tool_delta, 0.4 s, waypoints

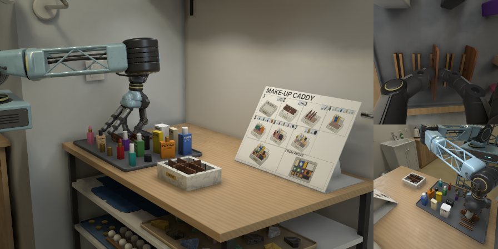R -233 498 2039, -9 99 -6, -82 -11 -57, 1, tips 0 -13 176, 30 121 161, 0 11 178, -30 121 161. Camera 544, 0 22 97, 100 1 0

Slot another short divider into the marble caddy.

R501501496500500500499t500513494i500489508m500481491r500489508
